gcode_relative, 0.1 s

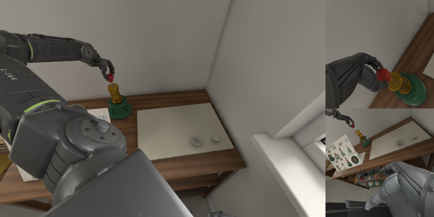R 204 -28 1015, -79 44 -42, 60 70 -38, 81, tips 13 -10 103, 18 89 104, 3 89 105, -11 90 102, -24 88 86. L 276 709 1089, 0 0 -100, -79 -61 0, 34, tips 13 -15 104, 20 -62 105, 5 -62 105, -8 -36 47, -18 -35 43. Base. Head 50 47. Camera 101 62 1500, 43 52 -73, 77 -64 0

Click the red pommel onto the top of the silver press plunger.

T2 G91 G1 X0.0 Y0.1 Z2.9 A0.0 B0.0 C0.0 S19.1
